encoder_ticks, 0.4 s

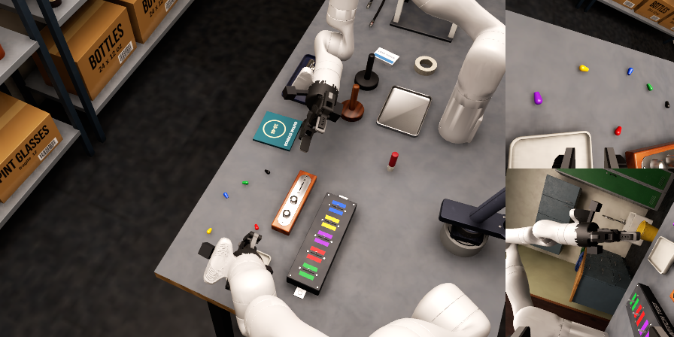R joints -13 61 -13 119 -78 77 107, 396 -40 178, -10 99 -3, 35 1 -94, 85. L joints -56 48 -54 129 -17 7 36, 463 259 102, 33 -56 -76, -15 -83 54, 23. Camera 244 703 1143, 22 -53 -82, -94 -35 -2
1904,2738,1896,3404,1165,2927,3267,85,1413,2591,1431,3521,1858,2124,2454,23

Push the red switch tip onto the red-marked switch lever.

1904,2738,1896,3404,1166,2927,3267,85,1436,2672,1404,3559,1962,2009,2559,23
